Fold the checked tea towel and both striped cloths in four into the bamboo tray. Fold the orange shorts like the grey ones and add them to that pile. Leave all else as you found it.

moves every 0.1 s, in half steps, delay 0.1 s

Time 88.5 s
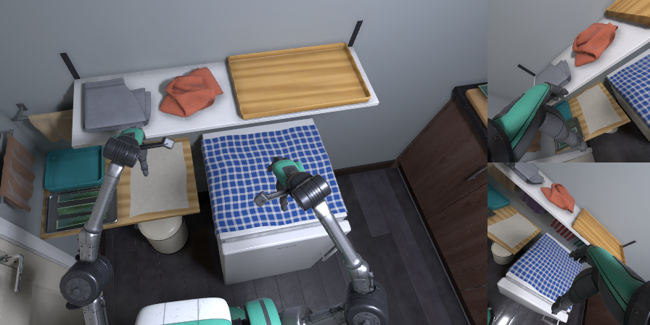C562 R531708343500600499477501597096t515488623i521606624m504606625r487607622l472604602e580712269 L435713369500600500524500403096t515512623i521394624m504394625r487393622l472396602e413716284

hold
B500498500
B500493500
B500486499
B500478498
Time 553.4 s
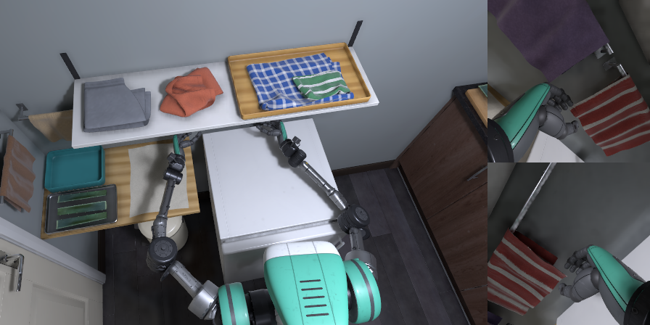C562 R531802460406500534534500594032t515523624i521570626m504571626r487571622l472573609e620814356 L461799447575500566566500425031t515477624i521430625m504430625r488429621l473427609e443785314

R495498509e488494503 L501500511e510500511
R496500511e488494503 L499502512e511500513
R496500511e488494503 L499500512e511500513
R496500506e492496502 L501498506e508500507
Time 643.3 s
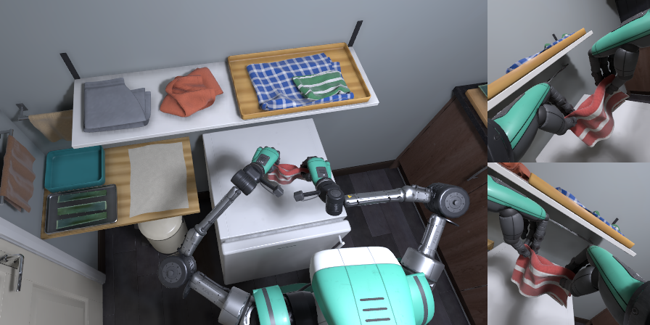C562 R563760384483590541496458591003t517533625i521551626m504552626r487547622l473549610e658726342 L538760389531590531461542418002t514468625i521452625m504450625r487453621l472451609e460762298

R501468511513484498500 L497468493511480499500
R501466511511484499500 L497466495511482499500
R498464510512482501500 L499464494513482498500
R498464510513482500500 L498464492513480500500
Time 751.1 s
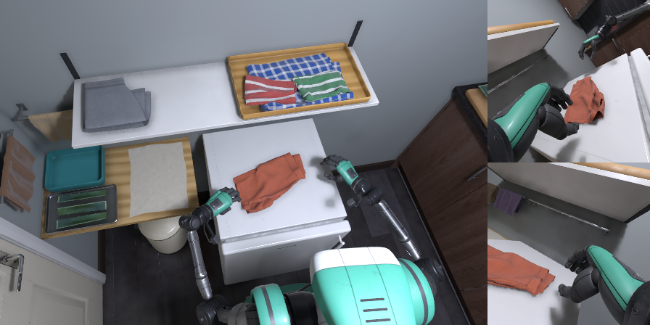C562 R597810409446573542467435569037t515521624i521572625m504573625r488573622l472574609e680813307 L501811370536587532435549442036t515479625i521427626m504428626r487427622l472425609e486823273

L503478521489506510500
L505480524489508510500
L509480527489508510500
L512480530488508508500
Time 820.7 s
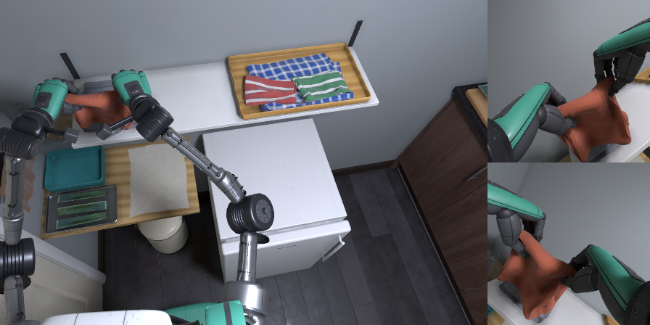C562 R428674392462581545465443574002t515537625i522555627m503554626r488547622l472548609e512704322 L402673387516581557499558418003t514469625i519450625m504451627r488453622l472441609e367714295

B515519500
B519526500
B517524500
B510514500
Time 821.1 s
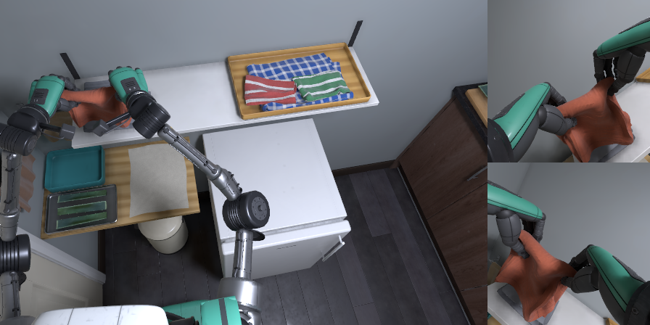C562 R423673395462580545466442574002t515537625i522555627m503554626r488547622l472548609e505704326 L398672390515581557499558419003t514469625i519450625m504451627r488453622l472441609e359714299

hold
hold
hold
hold
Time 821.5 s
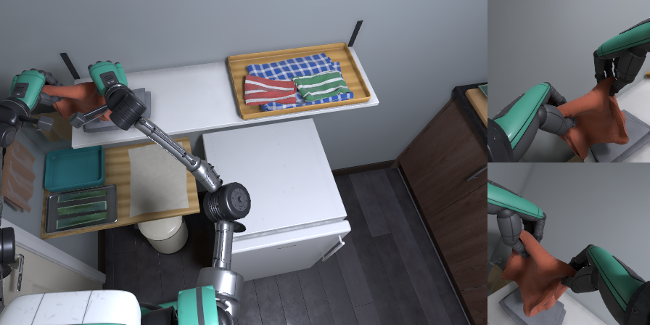C562 R414674399463581545465443574002t515537625i522555627m503554626r488547622l472548609e500704328 L389674394516581557500558418003t514469625i519450625m504451627r488453622l472441609e355714301

hold
hold
hold
hold
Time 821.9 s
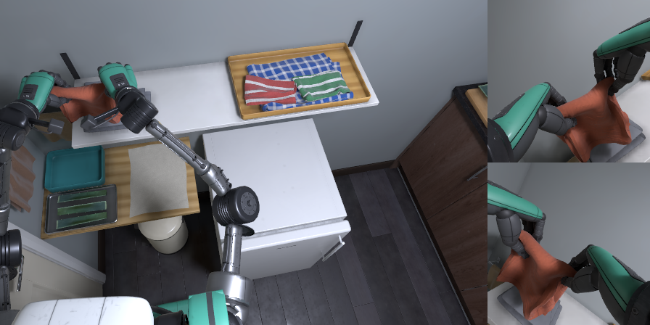C562 R418674398462581545465442574002t515537625i522555627m503554626r488547622l472548609e501704327 L392673393515581557499558418003t514469625i519450625m504451627r488453622l472441609e356714300

hold
hold
hold
hold
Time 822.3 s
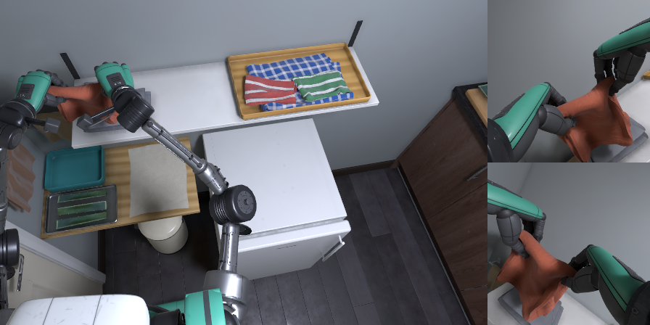C562 R417673398462581545465442574002t515537625i522555627m503554626r488547622l472548609e501704327 L392673393516581557499558418003t514469625i519450625m504451627r488453622l472441609e355714301

R492502502
hold
hold
hold
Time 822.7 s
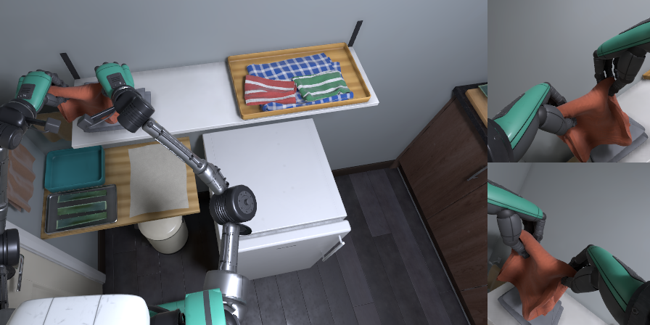C562 R417674398462581545465443574002t515537625i522555627m503554626r488547622l472548609e501704327 L391673393516581557499558418003t514469625i519450625m504451627r488453622l472441609e355714301

hold
hold
hold
hold
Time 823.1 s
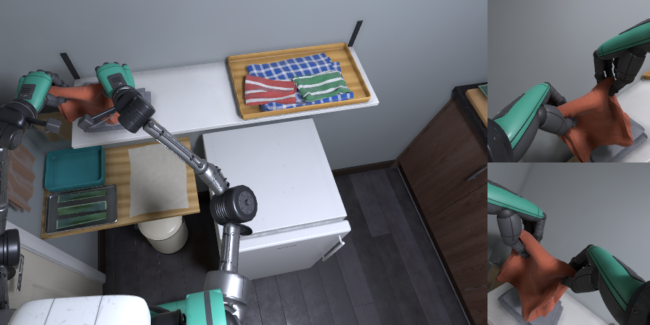C562 R417674398462581545465442574002t515537625i522555627m503554626r488547622l472548609e501704327 L392673393515581557499558418003t514469625i519450625m504451627r488453622l472441609e355714301

hold
hold
hold
hold
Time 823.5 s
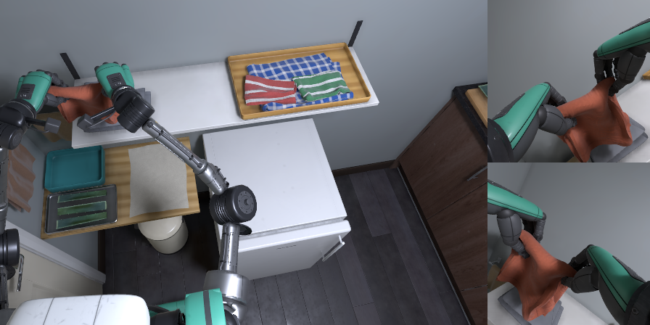C562 R417674398462581545465443574002t515537625i522555627m503554626r488547622l472548609e501704327 L392673393516581557499558418003t514469625i519450625m504451627r488453622l472441609e355714301

hold
hold
hold
hold
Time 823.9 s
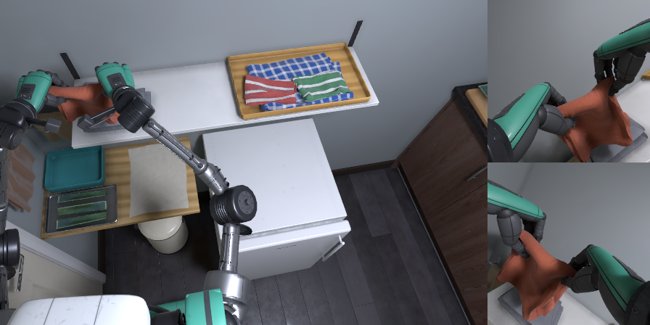C562 R417674398462581545465443574002t515537625i522555627m503554626r488547622l472548609e501704327 L392673393515581557499558418003t514469625i519450625m504451627r488453622l472441609e355714301

hold
hold
R500498504 L500500504503500501500
R501500511503500501500 L498500510505500502500
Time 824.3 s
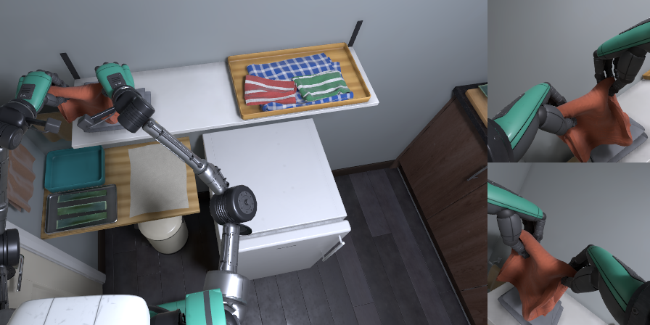C562 R417674398462581545465442574002t515537625i522555627m503554626r488547622l472548609e501704327 L392673393515581557499558418003t514469625i519450625m504451627r488453622l472441609e355714301

R500500518505498502500 L499500516507498501500
R501502524507498501500 L500500522507498501500
R500500531509500500500 L501500530510498502500
R500500536510500502500 L499500534510498502500
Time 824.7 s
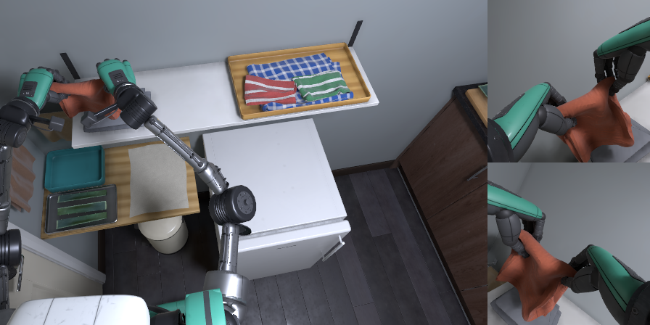C562 R417674402461579548465440571002t515537625i522555627m503554626r488547622l472548609e501705327 L391673397514578561499562421003t514469625i519450625m504451627r488453622l472441609e356715301

R498500537512498503500 L498502537510500502500
R498502537512498503500 L500502536512500503500
R499502538512500503500 L500502536512498503500
R499502538511500504500 L500502536512498501500
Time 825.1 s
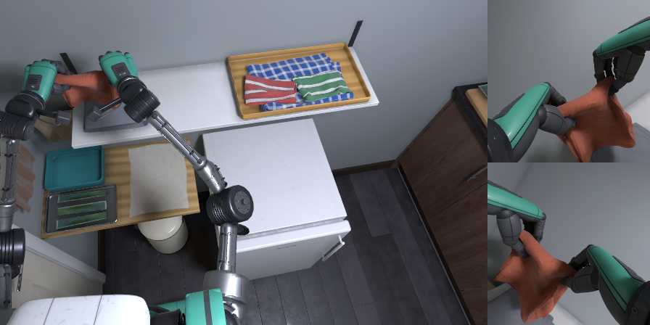C562 R416674411460574554465434566002t515537625i522555627m503554626r488547622l472548609e499705328 L391674405512573567498568426003t514469625i519450625m504451627r488453622l472441609e358715302

R498502537511500504500 L498502537512498501500
R498502537512500503500 L500502536512500503500
R498502537512500503500 L500502536512500503500e501492502
R498502537512500501500 L498502537512500503500e496486500
